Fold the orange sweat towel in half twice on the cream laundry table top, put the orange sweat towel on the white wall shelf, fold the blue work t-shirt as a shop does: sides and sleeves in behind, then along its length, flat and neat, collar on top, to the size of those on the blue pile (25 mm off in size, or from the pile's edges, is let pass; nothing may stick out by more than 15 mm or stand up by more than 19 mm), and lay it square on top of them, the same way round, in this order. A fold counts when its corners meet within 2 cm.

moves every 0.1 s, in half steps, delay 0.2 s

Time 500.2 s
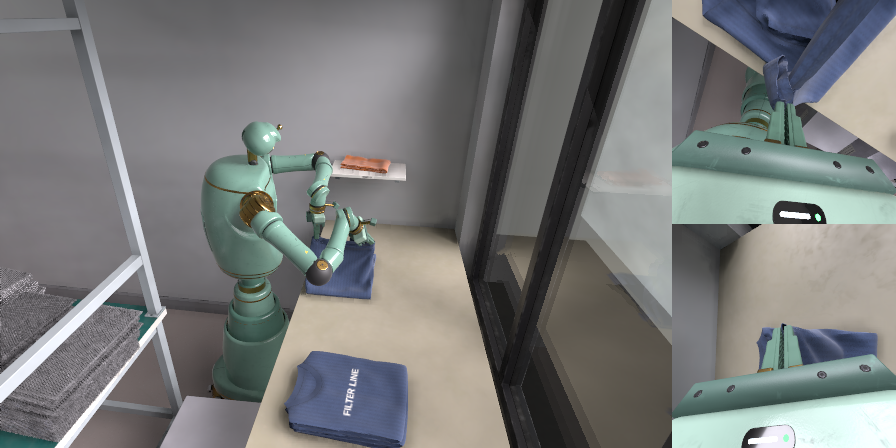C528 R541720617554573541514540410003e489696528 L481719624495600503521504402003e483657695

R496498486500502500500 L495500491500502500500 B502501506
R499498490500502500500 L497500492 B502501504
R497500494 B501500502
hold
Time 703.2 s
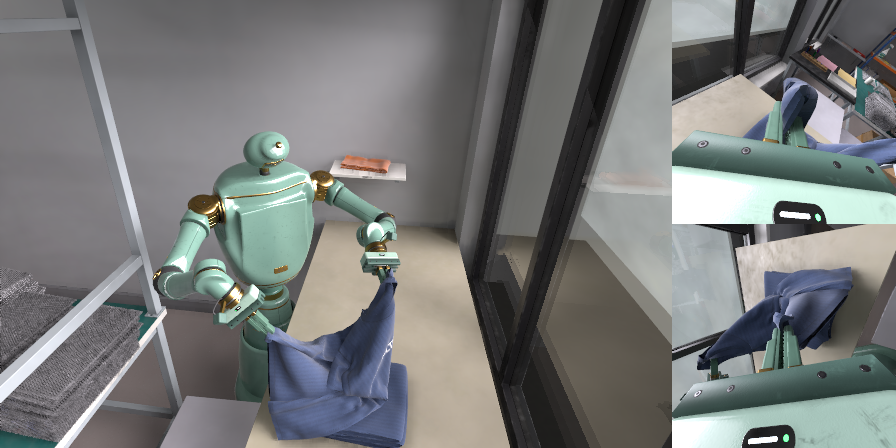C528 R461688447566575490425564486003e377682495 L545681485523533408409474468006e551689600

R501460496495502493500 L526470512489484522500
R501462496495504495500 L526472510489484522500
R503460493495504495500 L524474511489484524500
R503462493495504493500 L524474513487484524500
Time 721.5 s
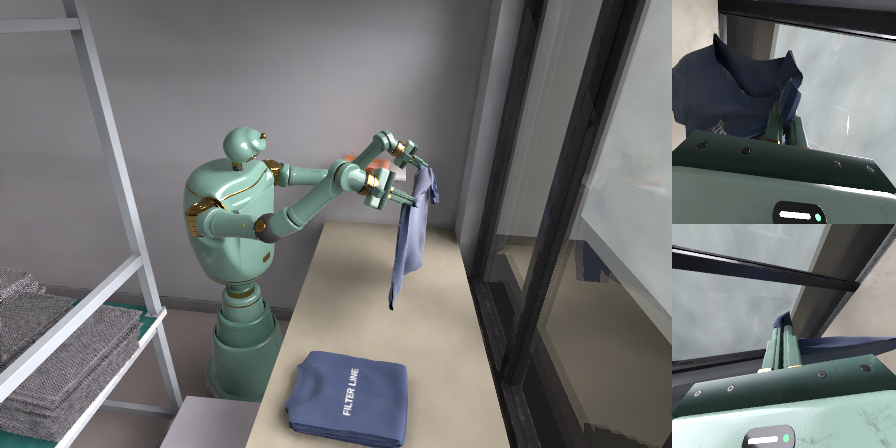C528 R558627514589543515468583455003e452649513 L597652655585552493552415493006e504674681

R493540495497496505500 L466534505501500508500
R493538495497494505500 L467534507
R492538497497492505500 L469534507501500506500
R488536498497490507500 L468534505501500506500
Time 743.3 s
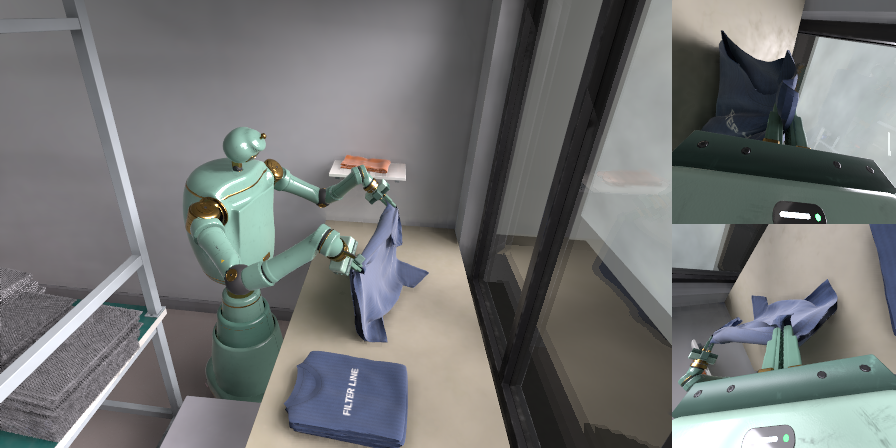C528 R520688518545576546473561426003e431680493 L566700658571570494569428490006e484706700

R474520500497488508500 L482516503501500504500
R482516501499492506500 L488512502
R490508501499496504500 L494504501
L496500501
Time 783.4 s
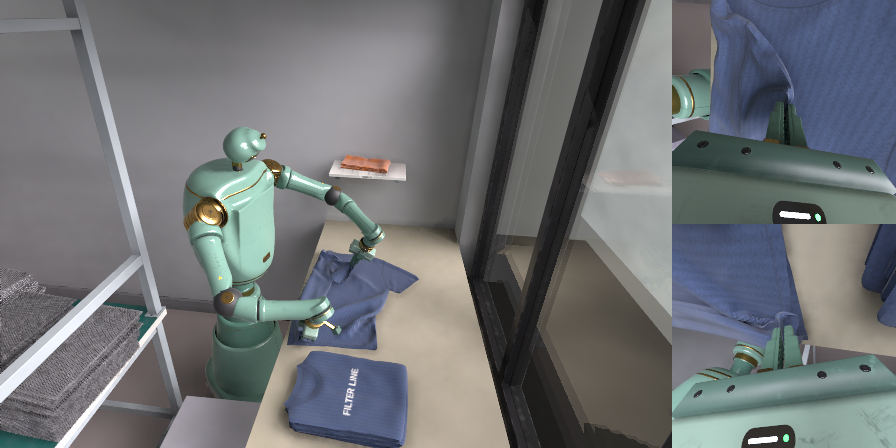C528 R475763523471587540487538408004e419704498 L521763637459588524589545488004e499693677

hold
L498498500500500498500
hold
hold
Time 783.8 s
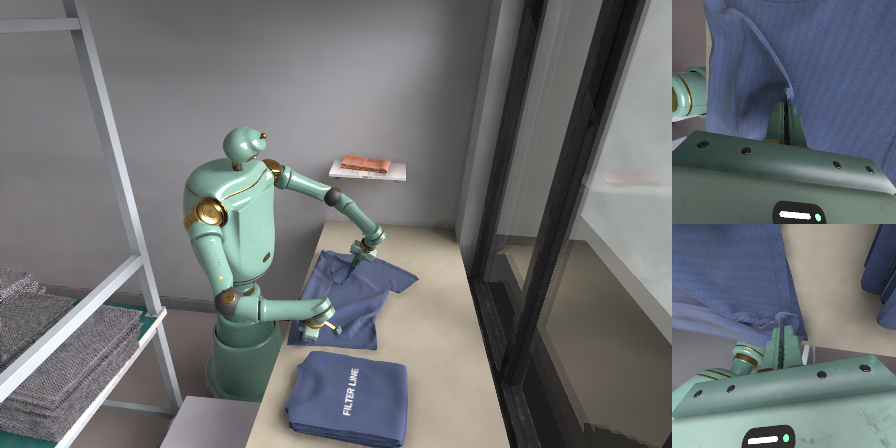C528 R475763523471587540487537408004e419704498 L522764637459589523589544488004e499693677

L498492500502502500500
R498496500500500498500 L494480503504502497500
R498492500499500496500 L488468504505502495500
R496490503501502494500 L484458504507502493500
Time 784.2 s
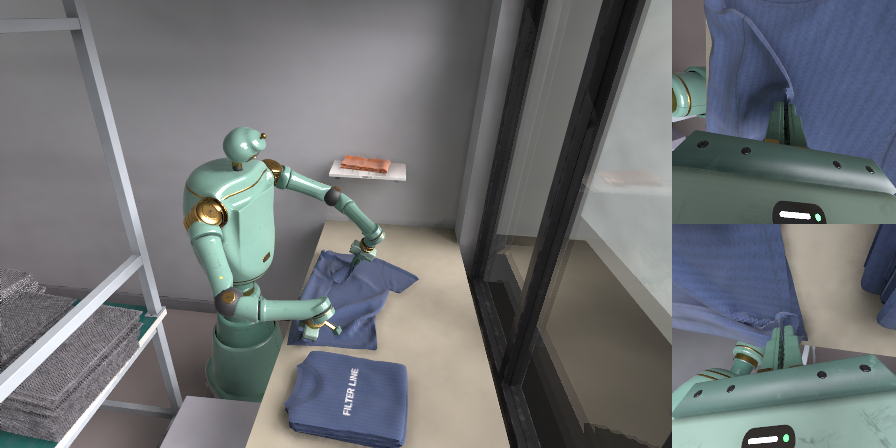C528 R475763523471587540487537408004e419704498 L522762637460589524589543487004e499692678

R496488503501502494500 L481450507509504493500
R496486503501502494500 L477444507509504493500
R496484503501502494500 L475442508511504492500
R495484505501502494500 L473442508511504492500
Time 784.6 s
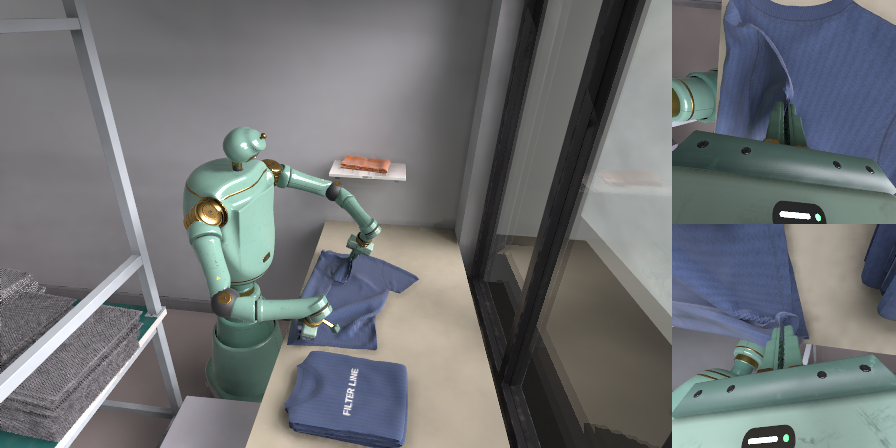C528 R474761524475588540488538408004e416704496 L518753638466590529591538488004e501685683

R495486505501502494500 L471444508509504493500e506464513
R495486505501504494500 L471444508509504495500
R495484505501504494500 L469446509507504495500
R493484505499502494500 L467446509507502495500
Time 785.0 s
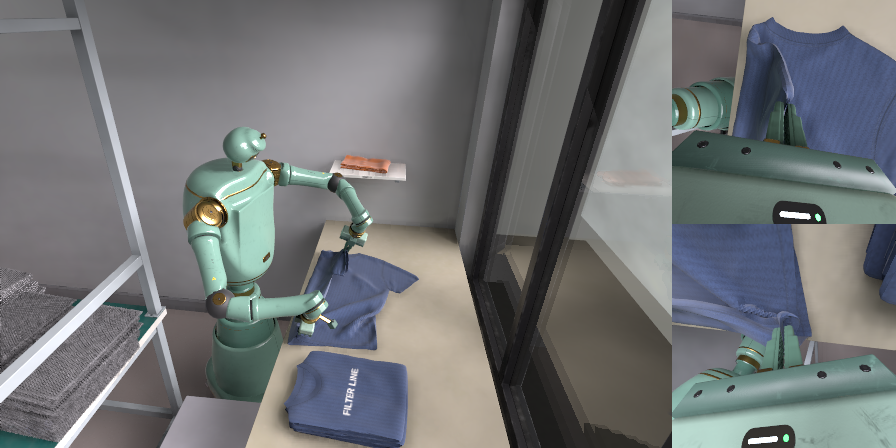C528 R473758525481589541488540409004e412703494 L512739640474589537594533487004e502676687

R493484505499502494500 L465446507507500495500
R493482505501502494500 L465446507507502495500
R493482505501502494500 L463448509507502495500
R491484507501504494500 L461448508508502497500
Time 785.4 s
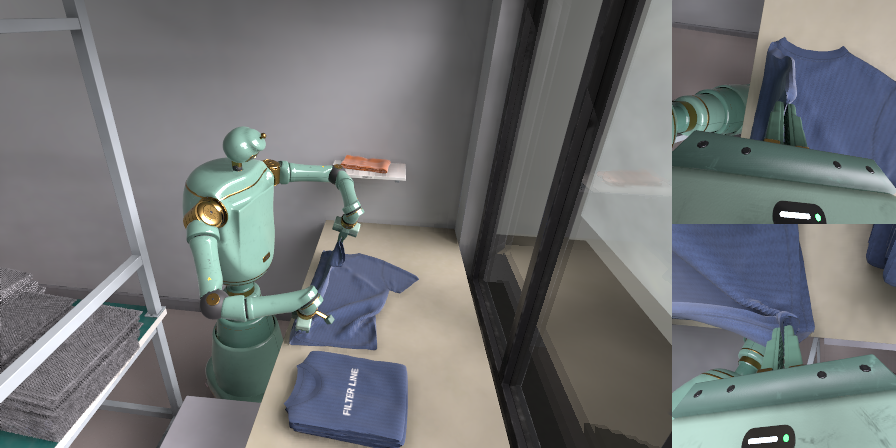C528 R472755526486590541488540409004e408702492 L505729641479589541595529487004e503666689

R491484505501504494500 L461450508508502497500
R491484505501502494500 L459452508506502497500
R489484506501502494500 L457454508506502499500e496444499
R489484506501504492500 L455456509507500503500
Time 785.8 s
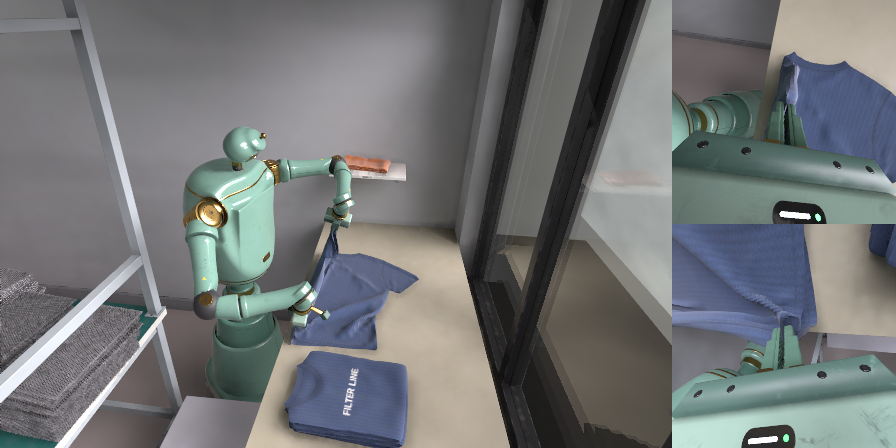C528 R471751527491590542488541410004e404701490 L497719643483587546596526487004e503656690

R489486506501504492500 L456460506507500505500
R491488505 L460466506
R492490503501502496500 L470474504505500503500
R494492503 L480484505
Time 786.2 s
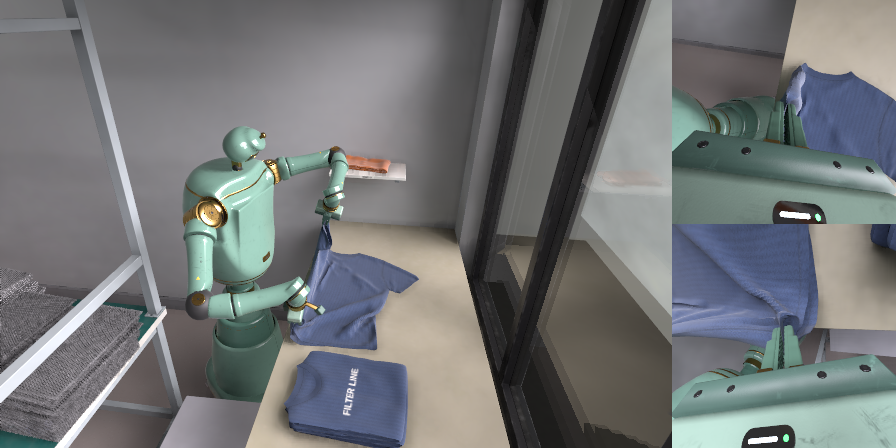C528 R468748528497591542488542410004e399700488 L488710645482585549595527487004e502646689

L488492502
L496496501
hold
hold
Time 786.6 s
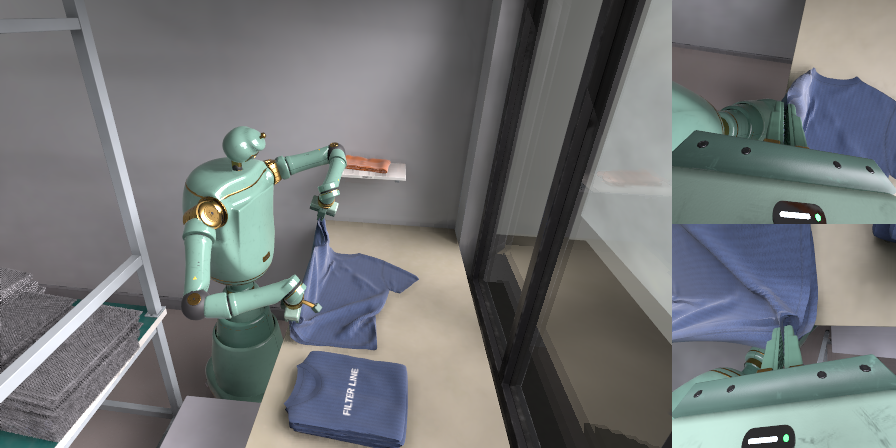C528 R467747528499590543488542410004e398699488 L484707646481584550595529487004e501644688

hold
hold
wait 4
R496500501 L492500501500502502500
R492500499 L484502502501502504500
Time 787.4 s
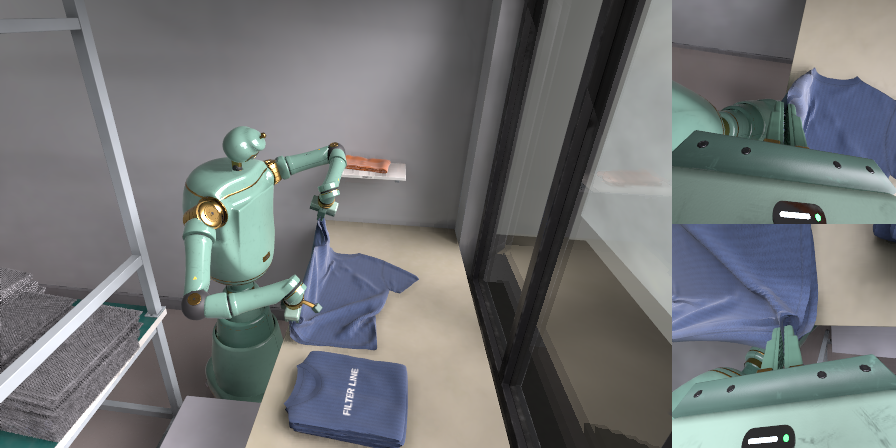C528 R467747528499590543488542410004e398699488 L484707646481584550595529487004e501644688

R488502500 L475504506501500508500
R488502500 L469508509501500510500
R486502500 L465512509502500512500
R486504500 L463516509502500512500
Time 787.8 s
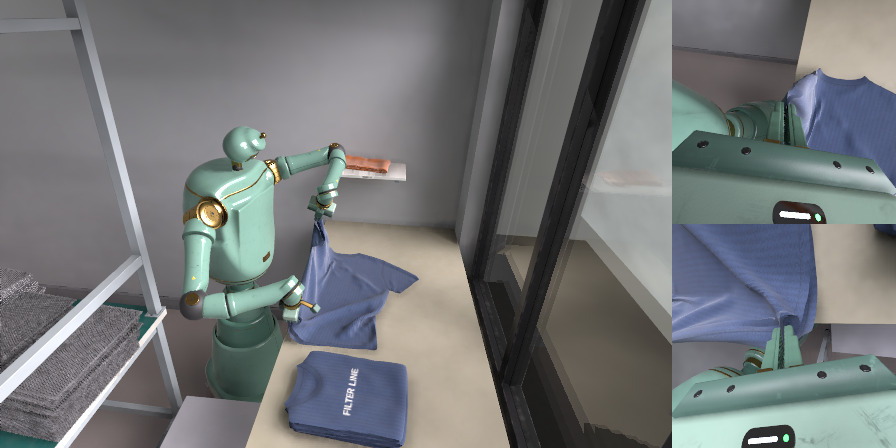C528 R465748528499590543488542410004e396699487 L480708647477583551593534487004e501645689

R488506500 L465518509501500510500
R490504499 L469522509501500510500
R492504499 L473526508501498508500
R492506499 L475530508501498508500e504538501
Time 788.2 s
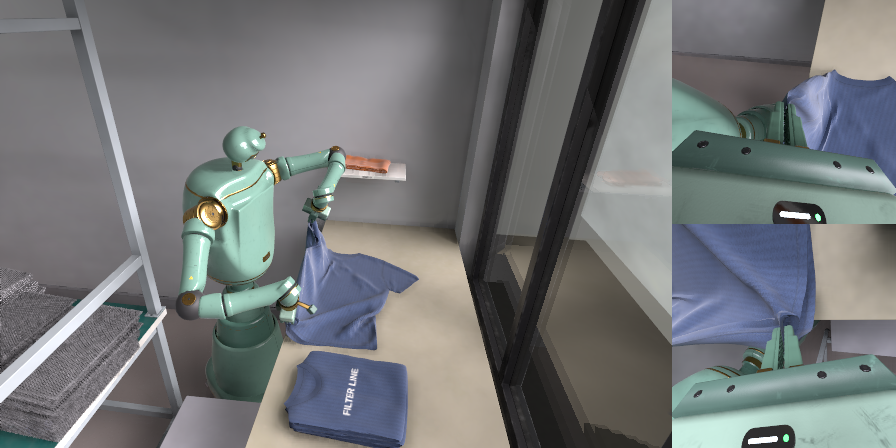C528 R463749528499590543488542410004e393698487 L472712648471580552590541487004e502649689

R494506499 L479530507501500506500e504538501
R496504499 L485528506501500504500
R498502498 L489522506501500504500
L491516505
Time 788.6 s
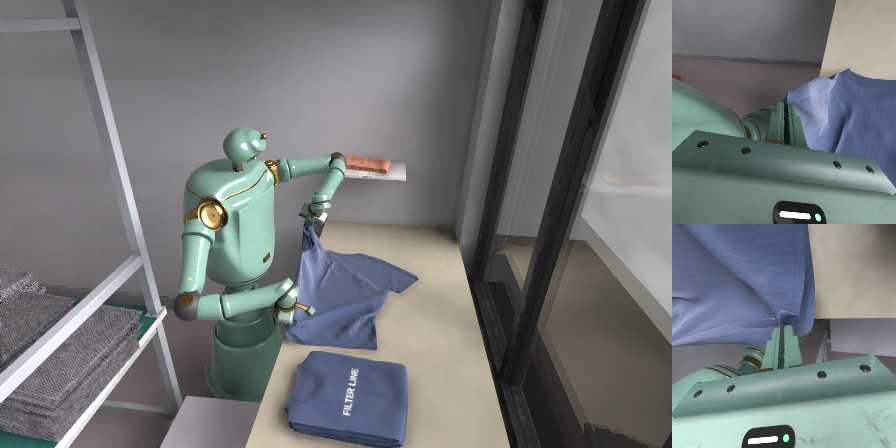C528 R462750528499590543488542410004e392699486 L468719650467578553588545488004e503657689

L496508503
hold
hold
hold
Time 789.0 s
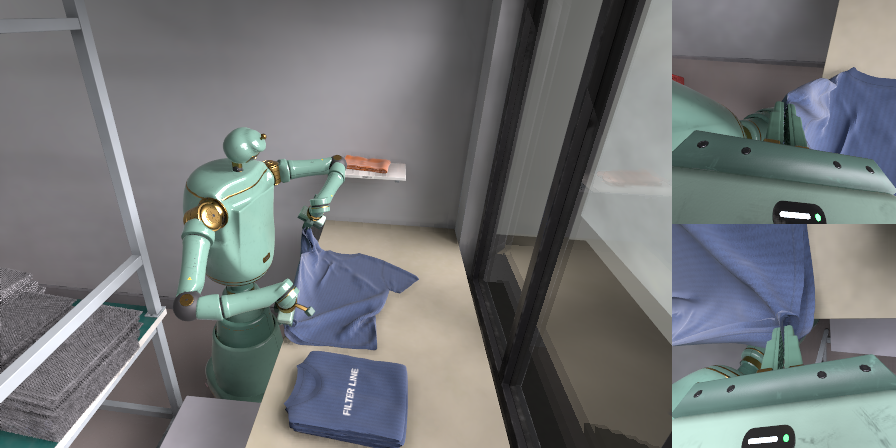C528 R462750528499590543488542410004e392699486 L467721650466578553588546488004e503659689

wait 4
R500502500 L506504497
R502502498 L513508494498500502500
R504504497500498502500 L523514491
R506506497501498504500 L531518487498498500500
R507508495501498504500 L536522485496498501500
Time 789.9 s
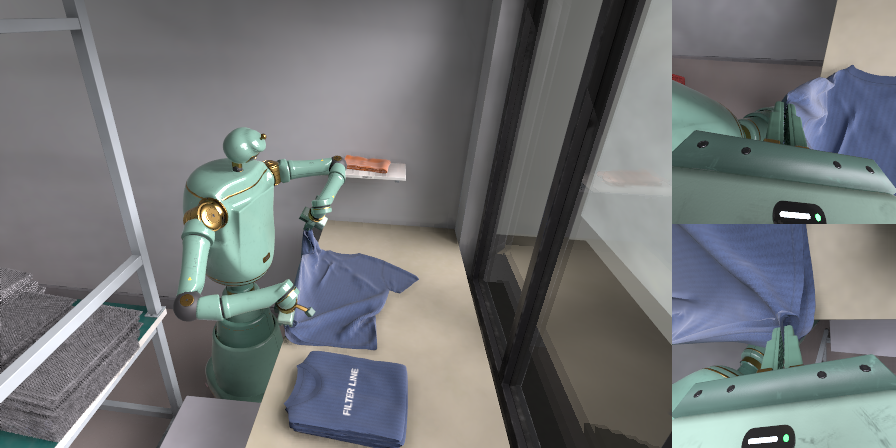C528 R462751528498590543488543410004e393700487 L470723649465578552587547488004e503660689

R509508495501498504500 L540526482496498501500
R509508495499498504500 L540528484496498501500
R507508495499498504500 L542530484496498501500
R508508497501498504500 L542530486494498501500
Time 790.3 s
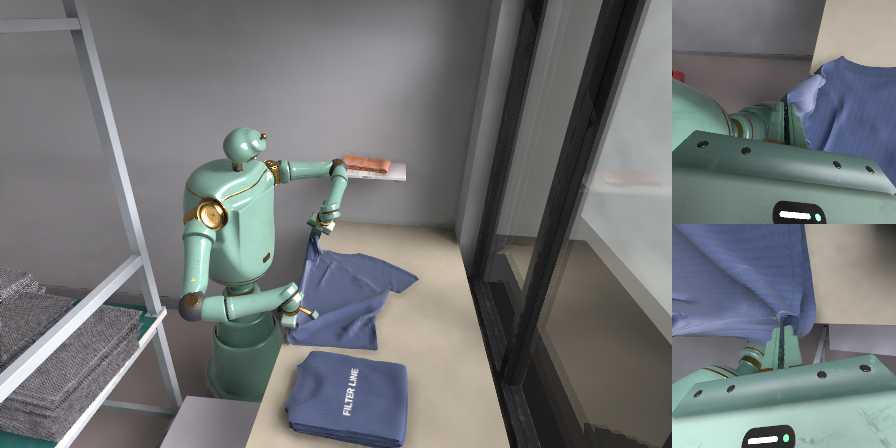C528 R464753526494590543488542410004e396701488 L478729645463579550587548488004e504664688

R508508497501498506500 L540530486494498501500
R509508495499498506500 L541532488494496499500e496532501
R509510495499496506500 L541532488492496499500
R508510497501496504500 L541534488492496499500
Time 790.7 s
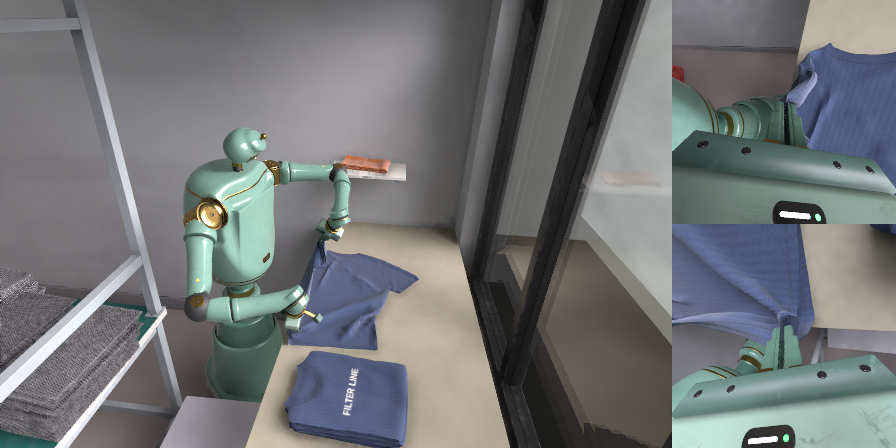C528 R466755525490590543487542410004e400702489 L488735642462580546587548488004e503670686

R508508497499498504500 L541534488492496499500
R508508497499498506500 L541534488492496497500
R510510497499498506500 L539534490492496497500
R510510497499498506500 L539534490492496499500
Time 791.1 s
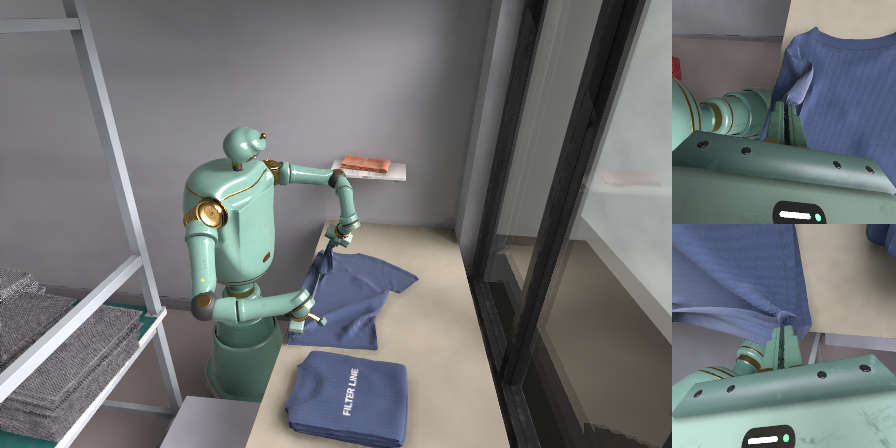C528 R468757525485589543488541410004e405703491 L497743640460583540587548488004e503676685

R508508497499496506500 L541534490492496499500
R510508497499498504500 L541534490492496497500
R510510497499498504500 L541534490492498497500
R510510497499498506500 L543534490492498497500
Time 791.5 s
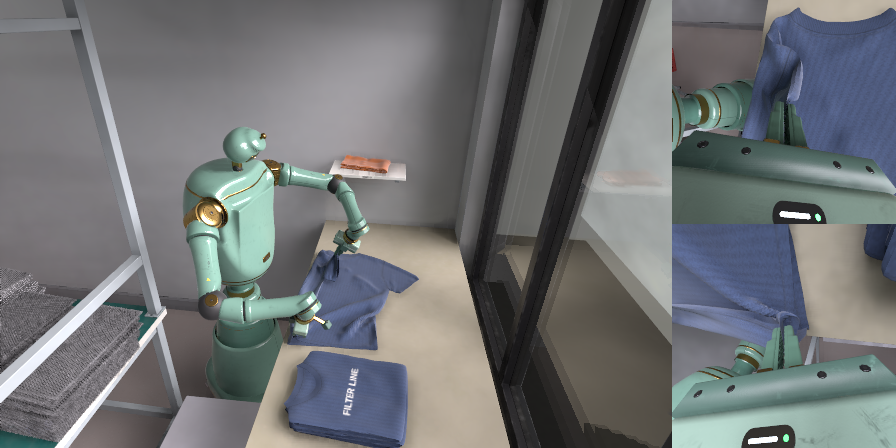C528 R470759524480589542488540409004e409703493 L505751637459585534587547488004e502681683

R510510497499496506500 L543534490492496497500
R510510497499498506500 L541534490492496497500
R510508497499498506500 L539532490492498497500
R508508497499498504500 L537528491493498497500
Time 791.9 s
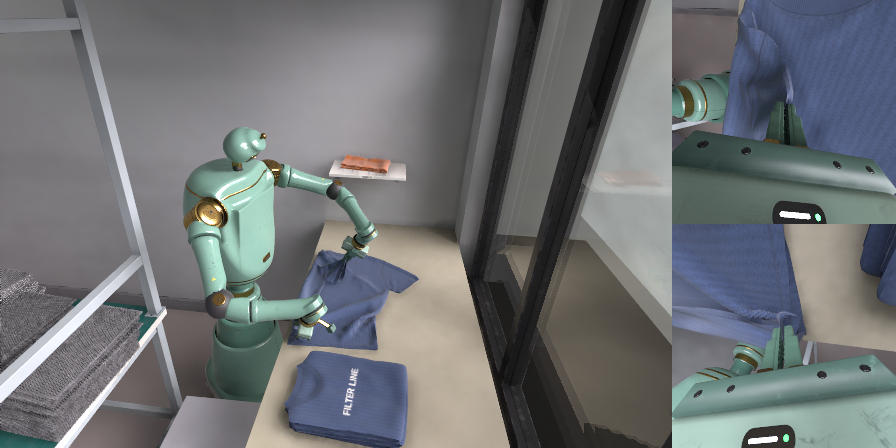C528 R472762523475588541487539409004e414704495 L515758635459587528588546488004e501687678

R508508497499498504500 L531526493493498497500
R506504497498498502500 L524520497495498497500
R504502499498498502500 L518512495495498497500
L510506499
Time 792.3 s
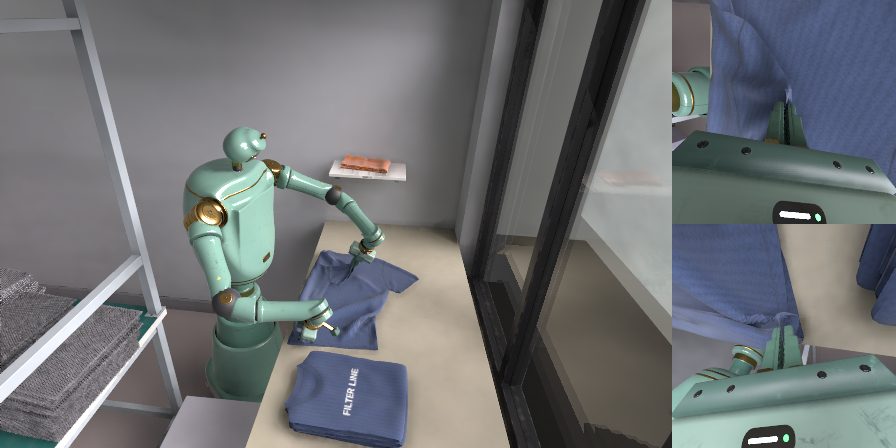C528 R474764522471587540488538408004e418704497 L522764634459588523589544488004e500691673

hold
hold
hold
hold
hold
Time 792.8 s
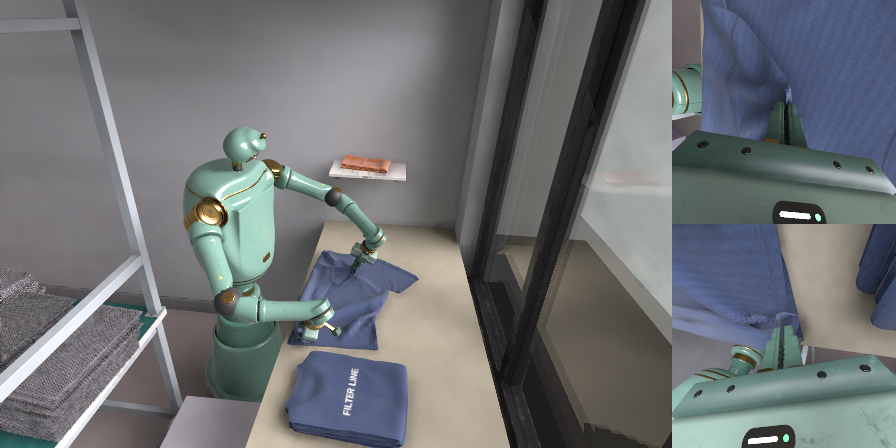C528 R474764522471587539488537408004e419704498 L523765634460589522589543487004e500691673

L500498498
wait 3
R500502500 L502500500
R500504500500500502500 L506502499
R502504500 L508502497498500498500
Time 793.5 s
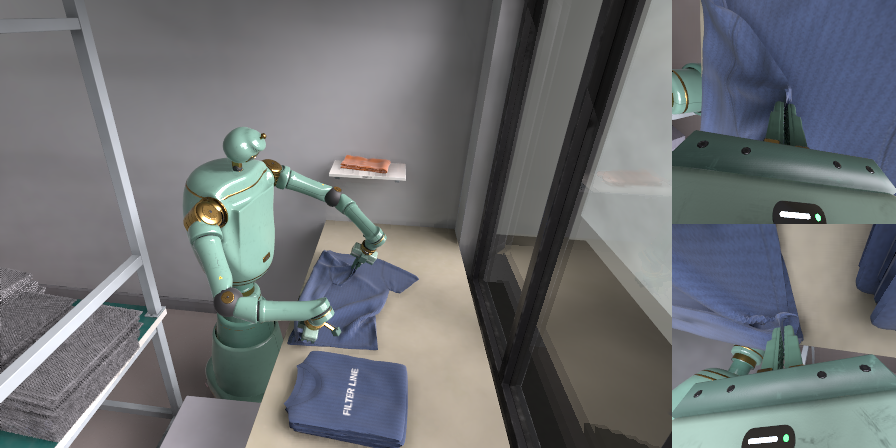C528 R474764522471587539488537408004e419704498 L523765633460589522589543487004e500691672

R504504497501498504500 L510504497
R504506497501498504500 L514506498498498498500
R504508497501498504500 L516506496497498496500
R501508496501498504500 L513506494
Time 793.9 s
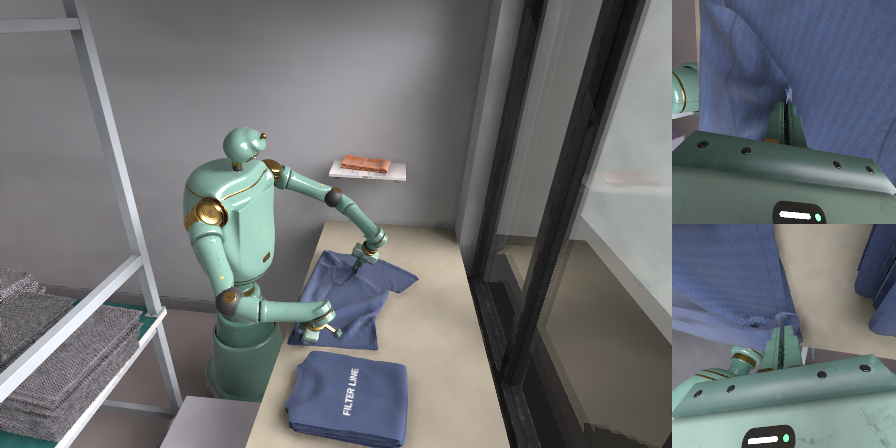C528 R475765522468586540487538408004e421704499 L525766633460589521590543487004e500692670

R502508498501498504500 L512504496498500498500
R502506500 L510504499498498498500
R502502500498498502500 L508502499
R500500500 L504500497500500498500
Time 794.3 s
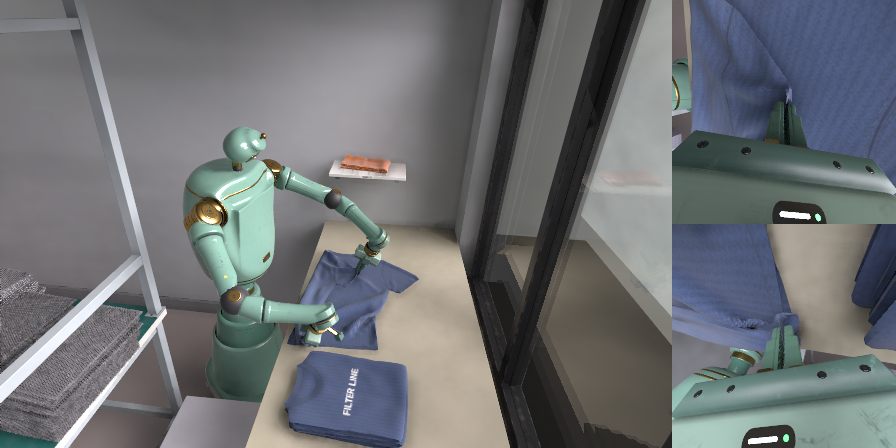C528 R475767521465585540487538408004e424705501 L528767632462590520590541487004e499692668

R500500500500500500500
hold
hold
hold
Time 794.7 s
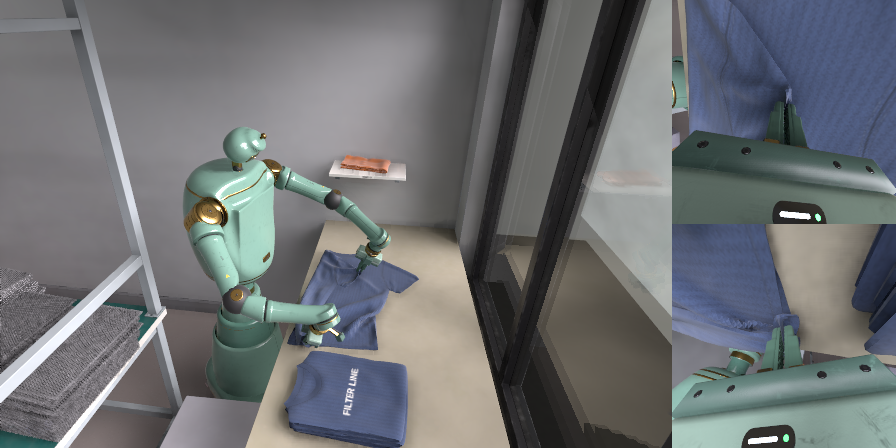C528 R476767521464585539488537408004e425705501 L529767631462591519591540488004e499692667

hold
hold
R498498500500500500514 L498500502500500500514
hold
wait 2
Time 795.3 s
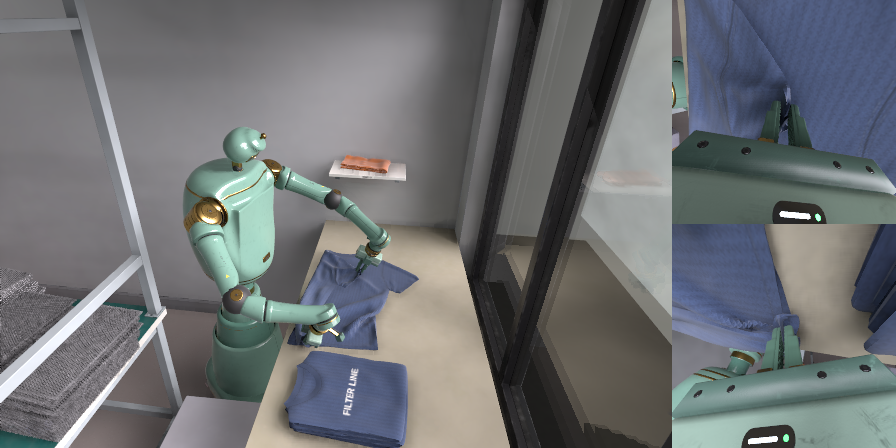C528 R476767521465585539487537408018e424705501 L529767632462591519591540488018e499692668

R500500500
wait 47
R502494498 L506492497
R503488495500500500503 L514486496500500500505
R507480491 L521478495
